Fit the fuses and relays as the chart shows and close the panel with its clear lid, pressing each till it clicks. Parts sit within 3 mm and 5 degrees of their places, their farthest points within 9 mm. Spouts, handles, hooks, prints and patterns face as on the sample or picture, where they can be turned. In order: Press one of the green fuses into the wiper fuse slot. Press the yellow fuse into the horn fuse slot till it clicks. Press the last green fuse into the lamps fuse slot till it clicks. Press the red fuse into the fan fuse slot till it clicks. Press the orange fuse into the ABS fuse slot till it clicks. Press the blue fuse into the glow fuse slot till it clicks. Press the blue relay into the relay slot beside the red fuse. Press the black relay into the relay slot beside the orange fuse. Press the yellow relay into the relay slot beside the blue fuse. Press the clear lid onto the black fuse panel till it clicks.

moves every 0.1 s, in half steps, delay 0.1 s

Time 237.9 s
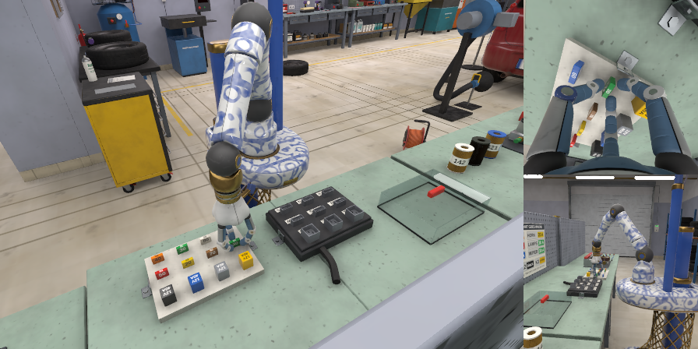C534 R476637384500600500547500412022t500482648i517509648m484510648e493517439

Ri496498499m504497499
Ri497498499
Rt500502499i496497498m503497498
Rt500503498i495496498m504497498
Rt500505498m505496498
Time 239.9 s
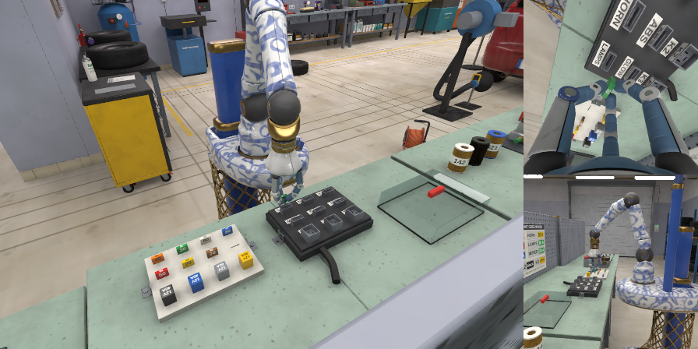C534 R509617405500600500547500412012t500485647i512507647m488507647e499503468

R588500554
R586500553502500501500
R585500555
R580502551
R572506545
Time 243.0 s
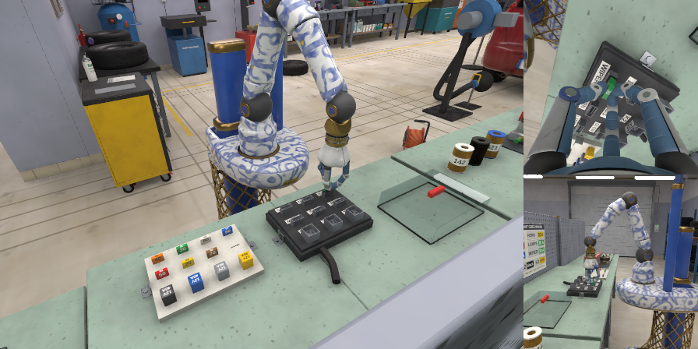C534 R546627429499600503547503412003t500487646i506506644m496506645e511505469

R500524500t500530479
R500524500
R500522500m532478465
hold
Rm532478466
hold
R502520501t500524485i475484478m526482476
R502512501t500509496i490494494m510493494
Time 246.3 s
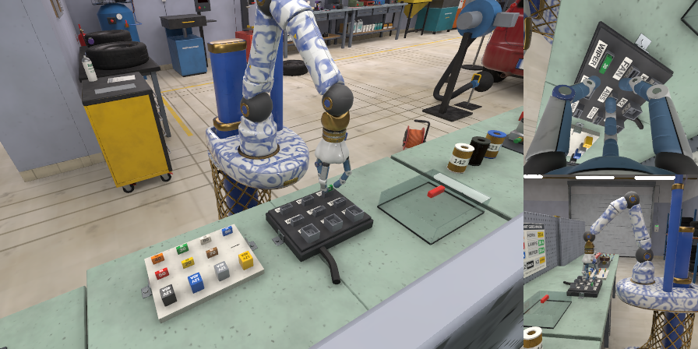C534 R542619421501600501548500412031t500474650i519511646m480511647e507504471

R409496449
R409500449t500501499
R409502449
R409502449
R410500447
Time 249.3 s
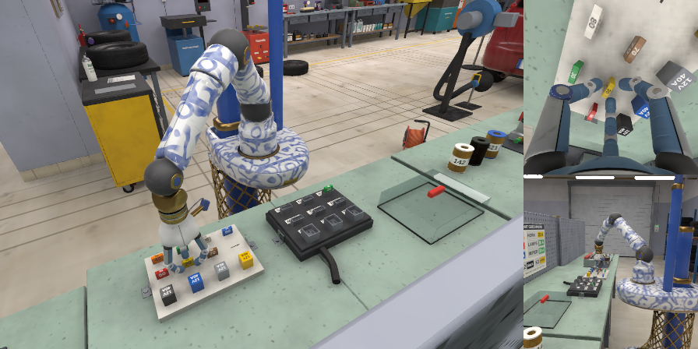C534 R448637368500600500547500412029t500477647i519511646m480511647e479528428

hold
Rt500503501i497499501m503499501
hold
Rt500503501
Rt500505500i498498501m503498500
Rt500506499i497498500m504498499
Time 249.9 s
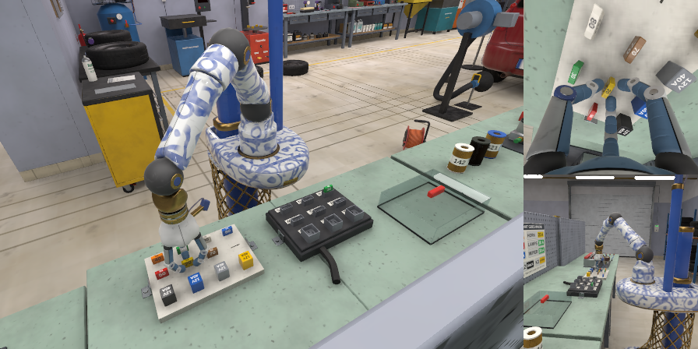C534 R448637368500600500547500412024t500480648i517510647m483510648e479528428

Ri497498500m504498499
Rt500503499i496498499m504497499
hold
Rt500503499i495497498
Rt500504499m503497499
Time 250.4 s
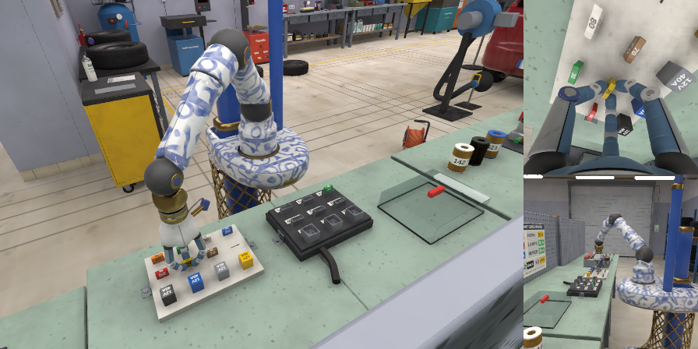C534 R448637368500600500547500412015t500485647i514508647m487508647e479528428

Rt500505498i495496498m504497498
Rt500506498i496496498m504496498
R500496500t500503498i499497499m502497499
R500482500t500504498i500498499m501497499
R502464501m500498499
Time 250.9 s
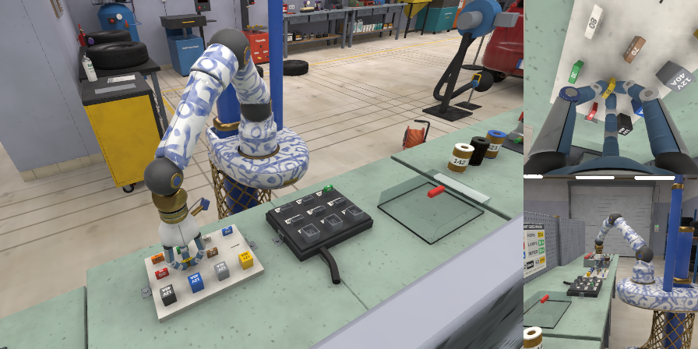C534 R448636368500600500547500412012t500486647i511507647m488507647e479528428

R512440507
R524426515
R547436532
R570458544
R584480552
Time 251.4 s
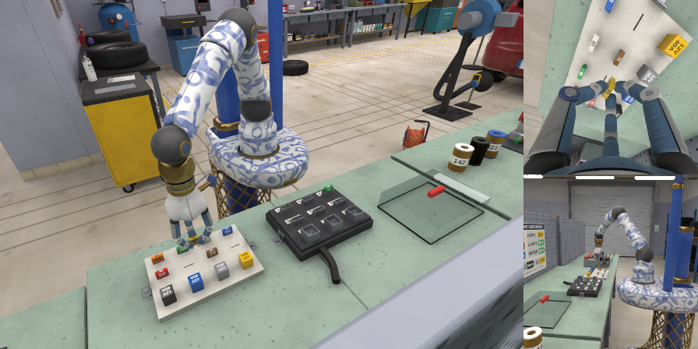C534 R456621373500600499547499412012t500486647i512507646m488507647e484519437

R588494554
R588500554
R589500556
R589500556
R586500553
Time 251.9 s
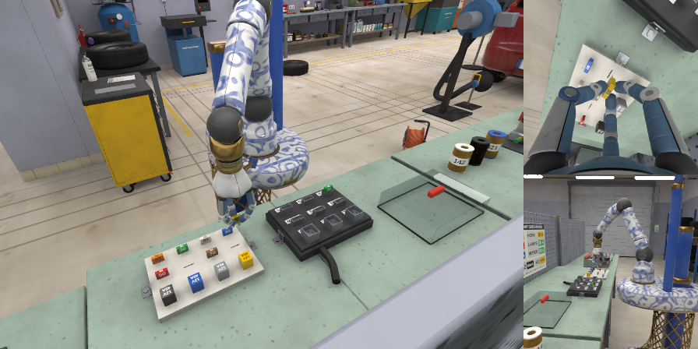C534 R478619387500600499547500412012t500486647i512507646m488507647e493509452

R586500553503500499500
R586500553
R588500554
R586500553
R586500553
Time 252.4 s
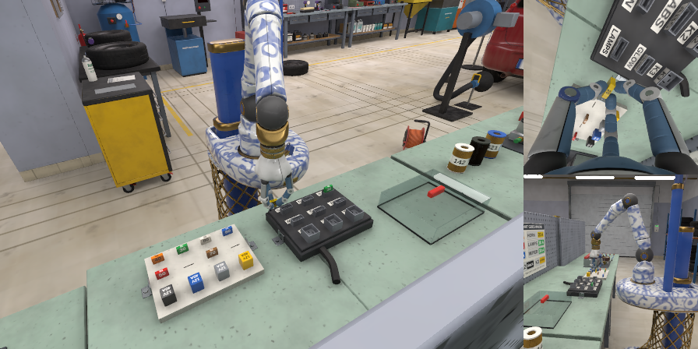C534 R505619404499600500547500412012t500486647i512507646m488507647e498504465

R587500556
R582502551
R572506545
R552512531503500499500
R531516518
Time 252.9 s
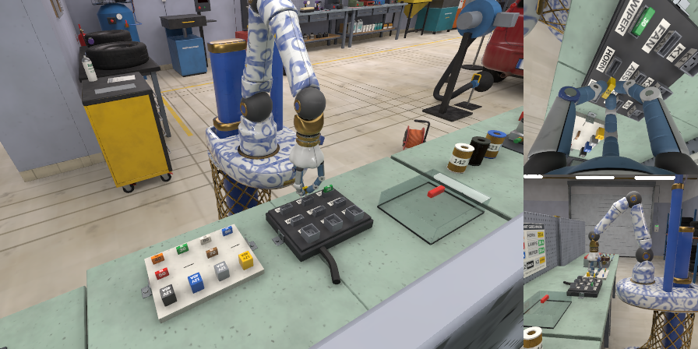C534 R527620418499600500547500412012t500486647i512507646m488507647e501502472

R514510508
hold
R500500500
hold
hold
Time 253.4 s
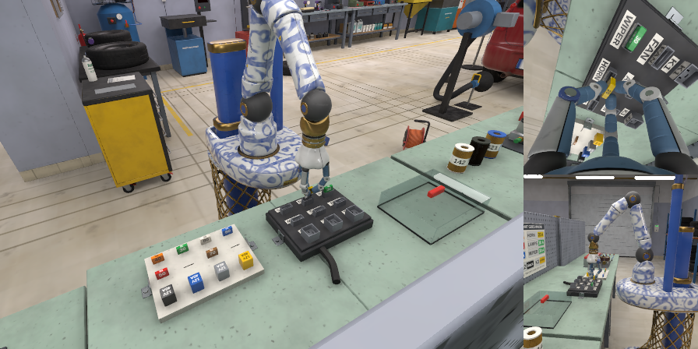C534 R530622420500600501547501412012t500486647i512507646m488507647e503503471

R498504499500498500500
R498508499500496500500
R498510499
R500510500
R500510500
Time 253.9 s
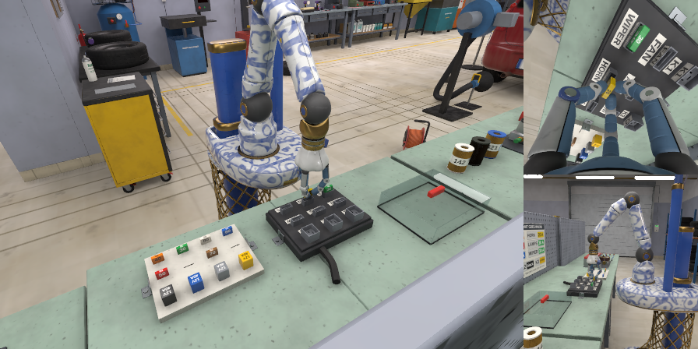C534 R529624419500600501548501413012t500486647i512507646m488507647e504503470

R500510500
hold
hold
hold
R499504502t500501500i497497500m499500500
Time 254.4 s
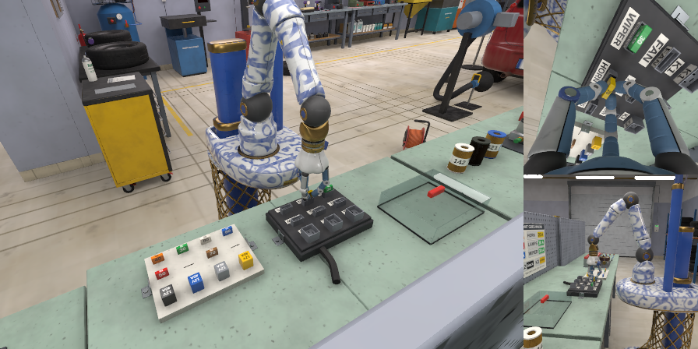C534 R529625419500600501548501413012t500486647i512507646m488507646e504504469

hold
Ri496497500
Rt500501499i496496499
Ri495496499
R500502500i495496499
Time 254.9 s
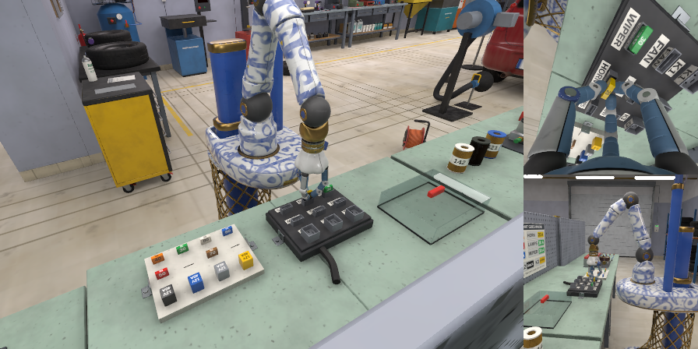C534 R529626420500600501548501413012t500485647i509507647m487508646e505504469

R498508499i495496499
R498516499t500508497i492493494m508495496
R500520500t500520489i478485481m523487484
R500520500t500530480i469479467m533481471
R500520500t500532477i468479465m533481468
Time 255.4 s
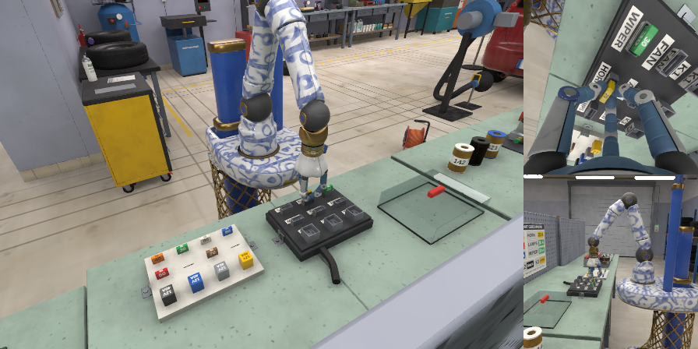C534 R529629420500600501548501413005t500485647i503505645m491505645e506504467

R500524500i470479468m531481470
Rt500531479i470479468
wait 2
R498512499t500517491i483488487m518490488
R498504499t500500499i499500500m501500500
R499502497t500499500i501500500m499500500
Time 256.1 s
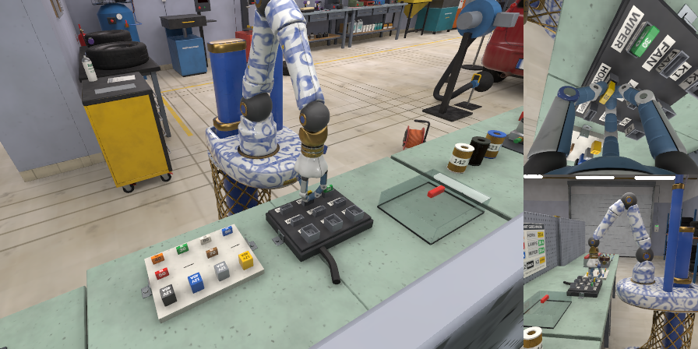C534 R529629420500600501549501413003t500486646i502505643m492505643e506505466

R501504498t500499500i501500500m499500500
Rt500499500i501501500m499501500
R500500500t500499499i502501500m498501500
R501480498t500493500i512506502m493504502
R502462495498502499500t500492500i513506502m492504502
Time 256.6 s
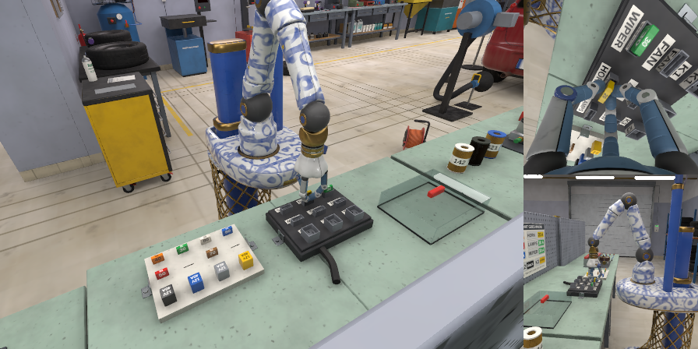C534 R529629420500600501548501413008t500482646i504506643m490506643e506504466

R507470484t500494500i513505502m493504502
R513492475t500499500m495503502
R511508479t500502500i504501501
R503518493m498501501
R501526498i501500501
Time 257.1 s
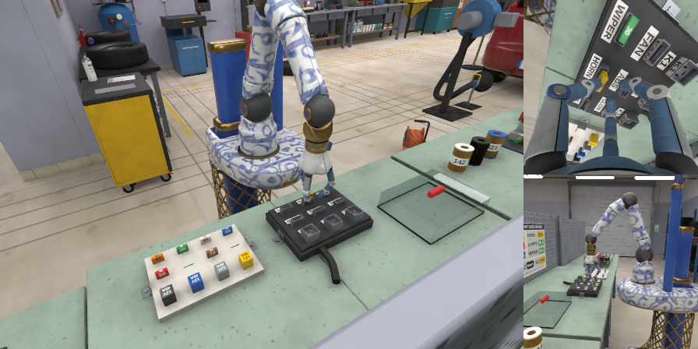C534 R531624416500600500548500412029t500476646i518511646m482510646e506504467

R502534496
R502520496t500505499
Rt500507499
Rt500508499
Rt500508499
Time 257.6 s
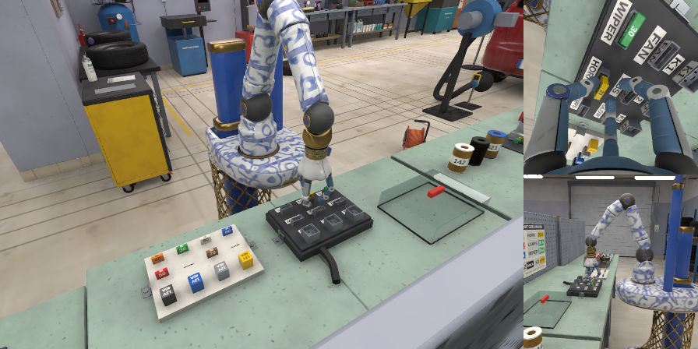C534 R531629416500600501548501412032t500473647i520512647m481511646e508506464

R502506496t500509498
R499502502t500509498
R496498509t500509498
R495494511t500509498
R494490508
R495488507t500504498
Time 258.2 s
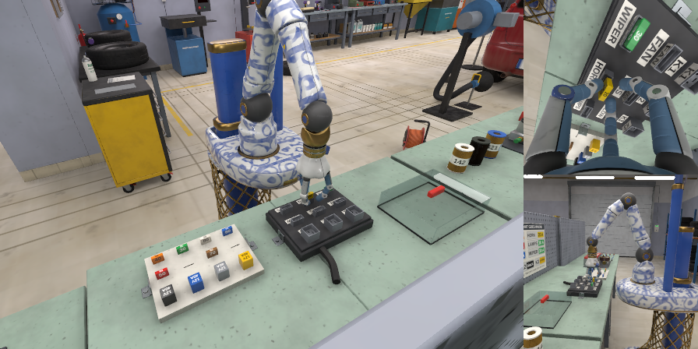C534 R530628418500600500548500412027t500480647i520512647m481511646e506505466

R498488505t500501499
R498492504t500498499
Rt500495501
R500500500t500495501
Rt500496501
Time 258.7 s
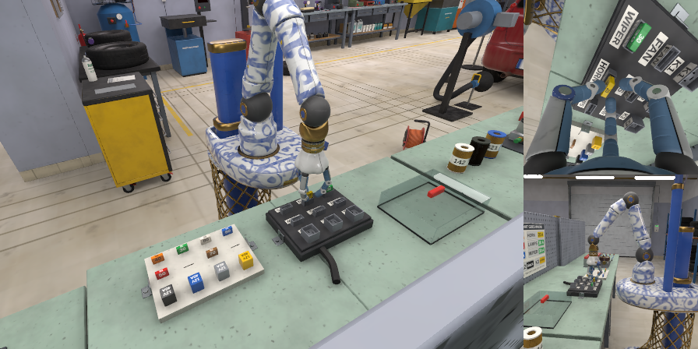C534 R529626419500600500548500412026t500481645i520512647m481511646e504504469

Rt500501501i497498500m502499500
R499500502t500504500i496497500m504498500
R498502504i495497500
Rt500505500i495497500m504498500
Rt500504500i495497500m504498500
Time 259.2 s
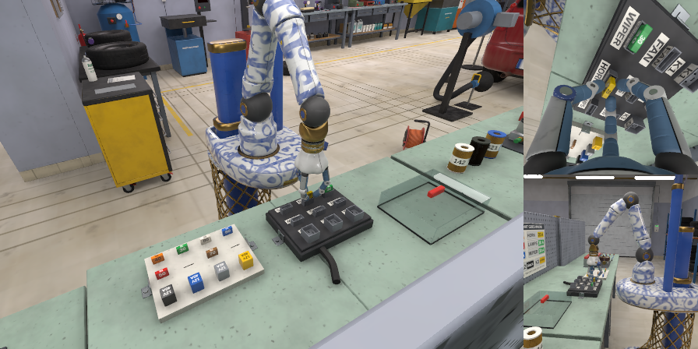C534 R529626420500600500548500412020t500482646i516509647m484509647e504503469

R500502500t500504500i495497500m504498500
Rt500505500i495497500m504497500
Rt500499500i500500499m504497500
Rt500499500m505497500
Rm505496499
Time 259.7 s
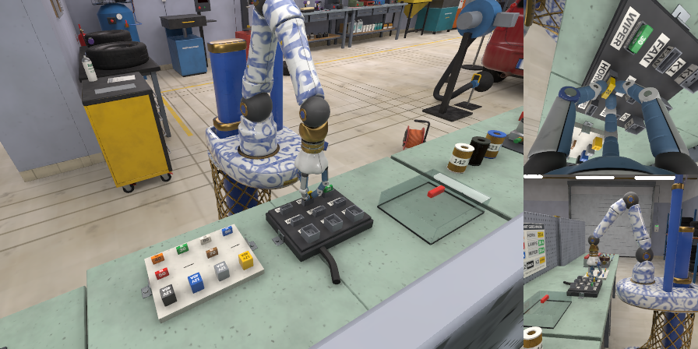C534 R529626420500600500548500412013t500484647i512508647m488507647e504504469

Rm506496499
Rm506496499
R500502500m504497499
Rt500511495i489494494m512492492
R500502500t500522488i476486483m524485479
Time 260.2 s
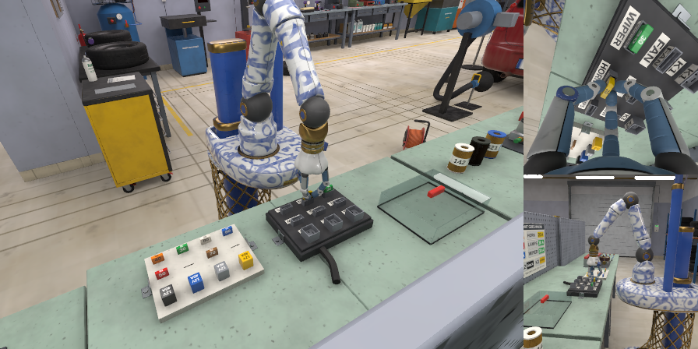C534 R529626419500600500548500412011t500483647i513508646m493505648e505504468

Rt500531479i467480470m533479464
Rt500531478i469481470m533478464
hold
R500502500t500530479
R500504500
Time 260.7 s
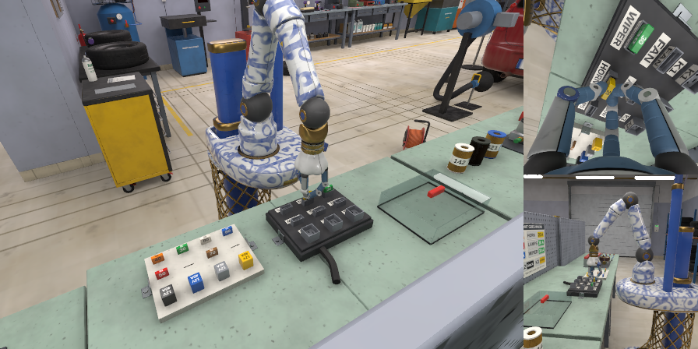C534 R529627419500600500548500412002t500487645i506505643m497505645e505504468

R500512500503500499500
R500520500
R499524502500500500500
R499524502t500529480
R499522502i471481472
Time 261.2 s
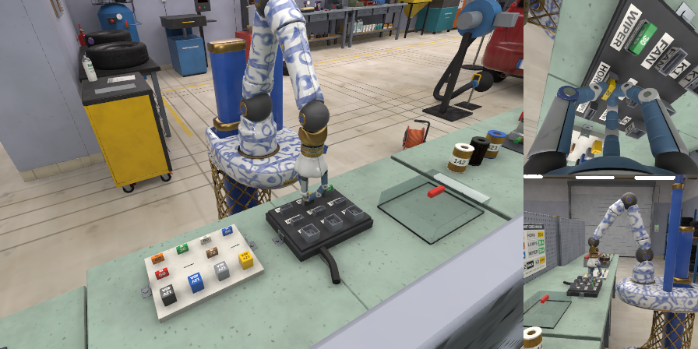C534 R529629419500600500547500412002t500487645i506506643m497505645e506504466

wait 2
R500512500t500516491i483489488m519487485
R499502502t500499500i499500500m501500500
R499502502i501500500m499500500
R500502500t500499500i501501500m499500500
Rt500499499i501500499m499500499
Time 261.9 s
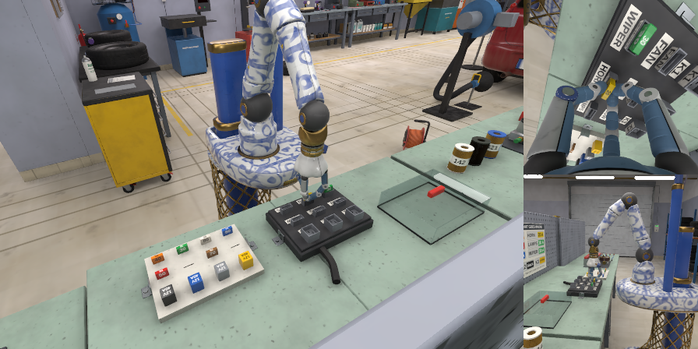C534 R529629419500600501547500412006t500485645i507507644m496506645e505504467

R500500500t500498500i501501500m498501500
R500482500t500492500i507503501m488505500
R502466496498500499500t500491501i508503502m484506501
R507474484t500494501i509503502m486505501
R514492473t500499501i506502502m493502501
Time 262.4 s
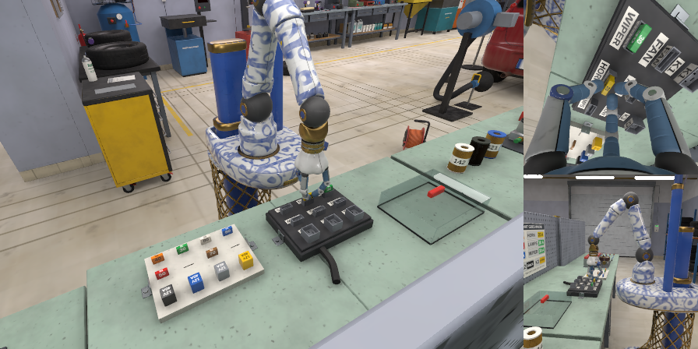C534 R530625419501600500548500412020t500478646i513509644m487510645e504503469

R511508479t500502501
R502516495i502501501
R500524500
R501534498
R502534496t500498502
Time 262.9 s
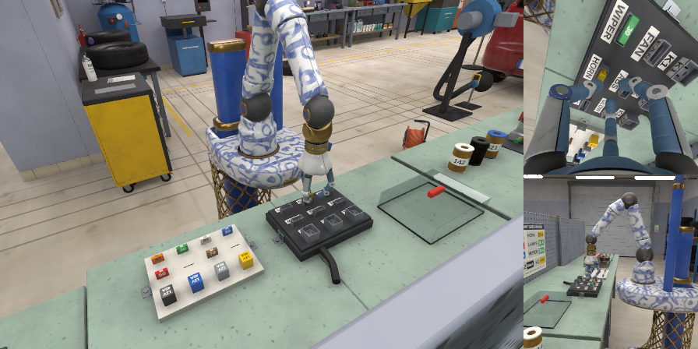C534 R531625416500600501547501412028t500479645i519511646m480512646e506504466

Rt500496503
R503532493t500495505
Rt500494505
R503528493t500494506
R503514493t500493507
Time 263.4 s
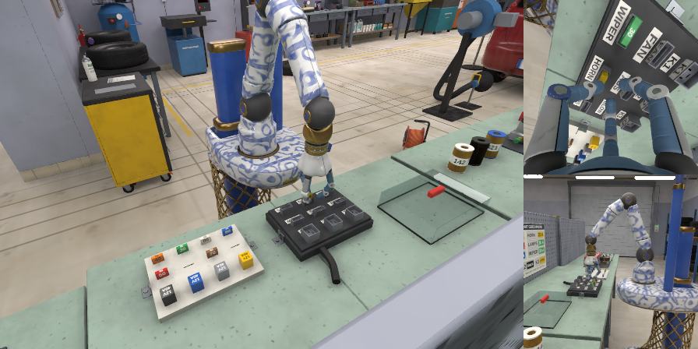C534 R531626416499600502547502412027t500481643i519511646m480512646e507505465

R502498495t500492507
R498486495
R487476494
R459472484t500500499
R432476475t500504497
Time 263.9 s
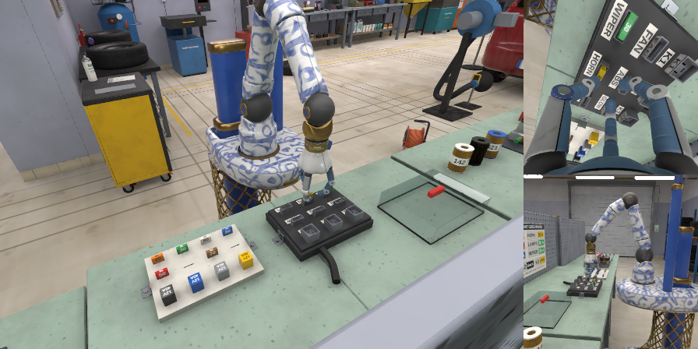C534 R530622415500600501547500412032t500473650i519511646m480512646e504504468

R416486467
R410496465
R409500464t500501499
R405502463
R407500463
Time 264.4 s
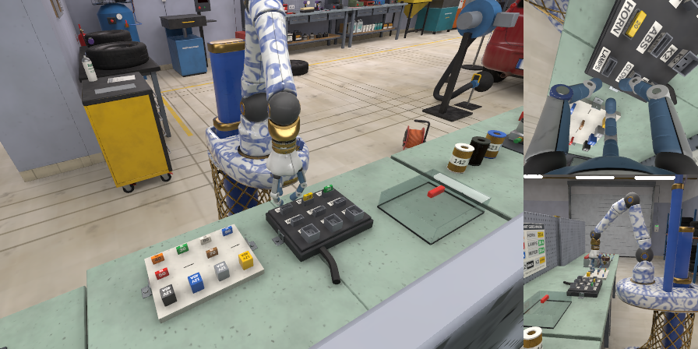C534 R508619406501600500548500412030t500477647i519511646m480512646e498503467

R407500463
R407502463
R409502464e490514463
R405500463
R408500462
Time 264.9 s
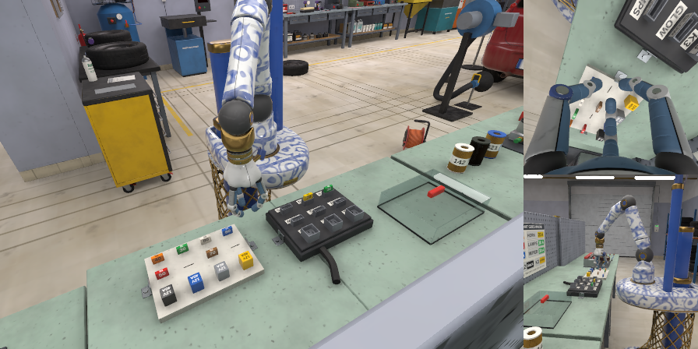C534 R481619396501600500548500412029t500477647i519511646m480512646e494506458

R407500463
R407500463
R409504464
R410512465
R424530469
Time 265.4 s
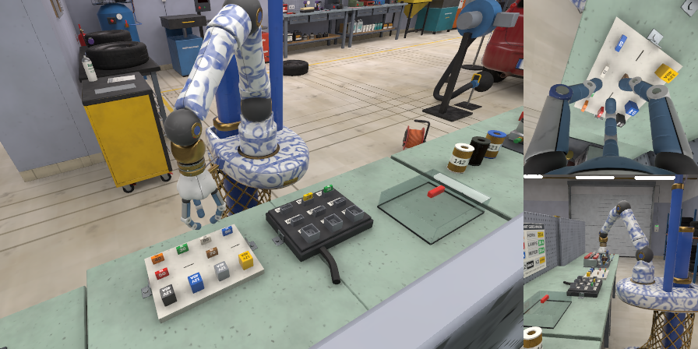C534 R455619385501600500548500412029t500477647i519511646m480512646e486512446

R442548477
R467548486
R489536495
R500518500
hold
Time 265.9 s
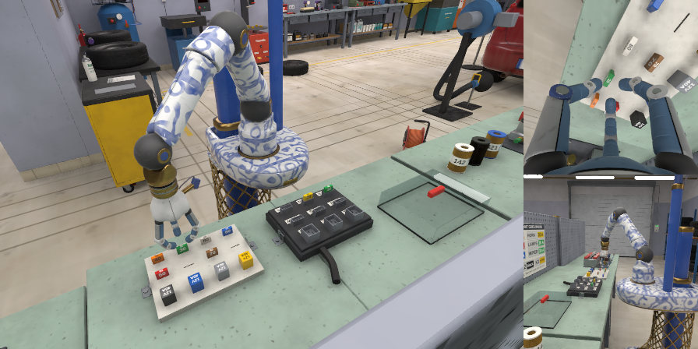C534 R442629380501600500548500412029t500477647i519511646m480512646e478521436

hold
hold
R498516499
R498530499499502502500
R498532499
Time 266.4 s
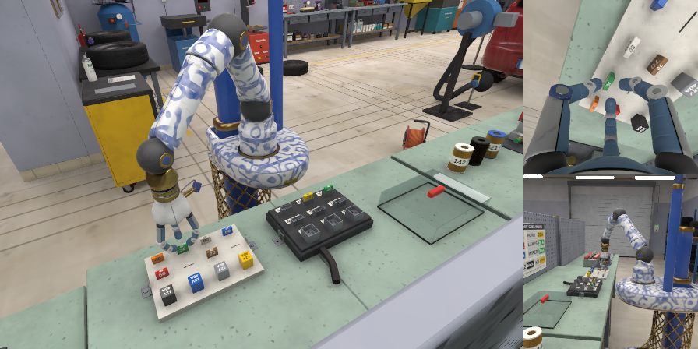C534 R442633380500600500547500412029t500477647i519511646m480512646e478521435

R500524500
R502514501
hold
R500500500
hold
Rt500503501i498498501m502498501
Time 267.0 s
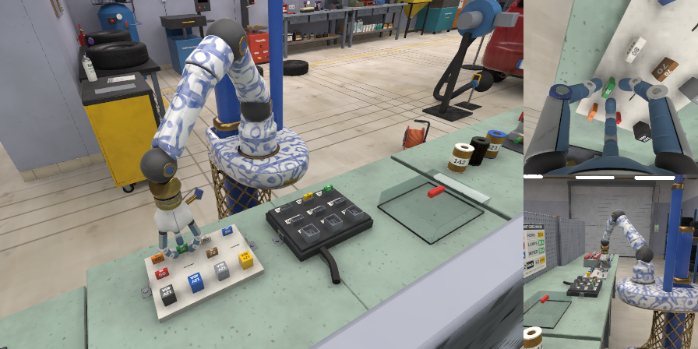C534 R442637380500600500547500412029t500477647i519511646m480512646e478523433

hold
Rt500503501m503499501
Rt500504500i497499500m503499500
Rt500505499i497499500m503499500
Rt500506499i497499500
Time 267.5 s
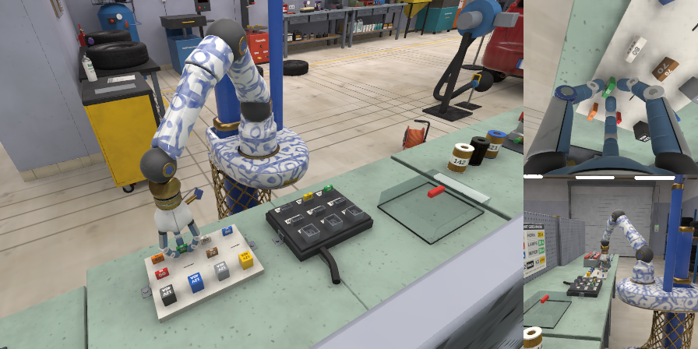C534 R442637380500600500547500412023t500481648i517509647m482510647e477523433

Ri497498499m503498500
Ri496498499m503498500
Rm503498500
Rt500502500i497498500m503498500
Rt500503499i498498500m503497500
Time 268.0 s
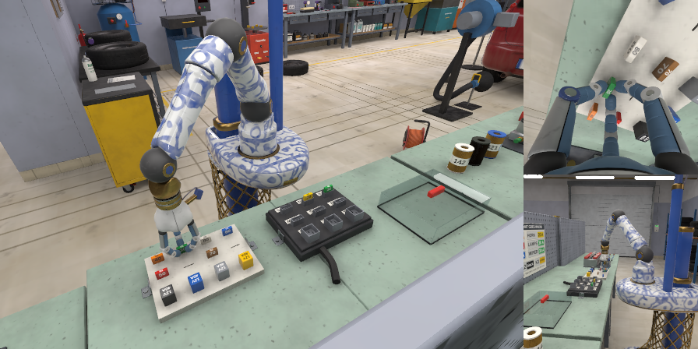C534 R442637380500600500547500412015t500485647i513508647m486509648e477523433

Rt500504498i498497500m504497499
Ri497496499m505496498
R500496500i499497499m501497499
R500482500i500498499
R502462501
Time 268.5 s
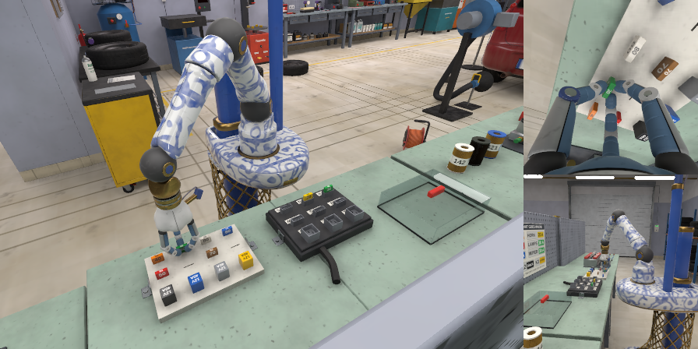C534 R442636380500600500547500412012t500486647i512507647m488507648e478523433

R515436506
R531422514m500498499
R557438525
R581462535
R594482539
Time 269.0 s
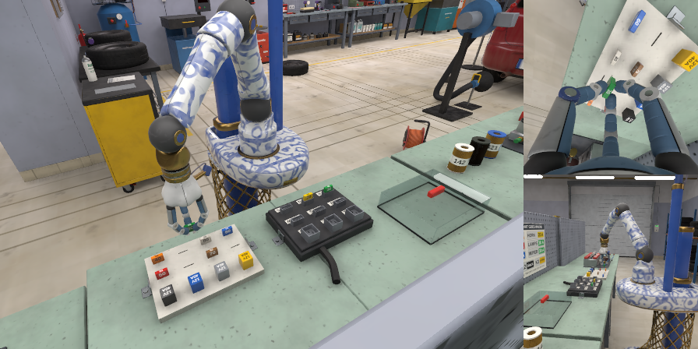C534 R451620384499600499547499412013t500486647i512507647m487508647e483514443

R600494542
R600500542
R597502543503500499500
R599500543
R600500542
